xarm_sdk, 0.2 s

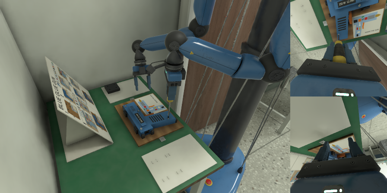R 366 -247 827, 9 49 -87, -98 18 0, 60. L 345 19 964, 0 0 -100, -31 -95 0, 30. Base. Camera 660 542 1432, -28 -73 -62, -93 37 -1
right.set_servo_cartesian([366.1, -247.1, 826.9, 179.7, 30.0, -100.6])
right.set_gripper_position(542)
left.set_servo_cartesian([345.4, 19.0, 964.4, -180.0, -0.1, -18.1])
left.set_gripper_position(271)
base.move(0.0, 0.0, 0.0)

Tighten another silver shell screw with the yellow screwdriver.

left.set_servo_cartesian([345.5, 18.7, 967.1, -179.9, -0.1, -0.4])
left.set_gripper_position(0)
base.move(-0.1, 0.0, 0.0)
